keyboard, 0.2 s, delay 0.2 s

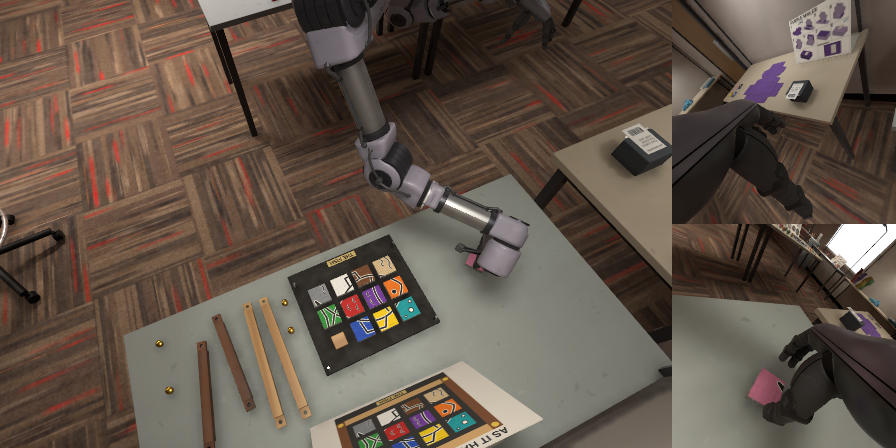R 365 968 440, -1 100 1, 50 -1 87, 63, tips 15 8 124, 24 86 126, 5 85 125, -11 40 66, -27 38 59. L 530 720 1016, 0 100 0, -98 0 21, 96, tips 15 12 123, 26 -105 124, 5 -106 125, -16 -106 122, -40 -102 103. Base. Camera 1031, -4 87 49, 100 5 0

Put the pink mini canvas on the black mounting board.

-
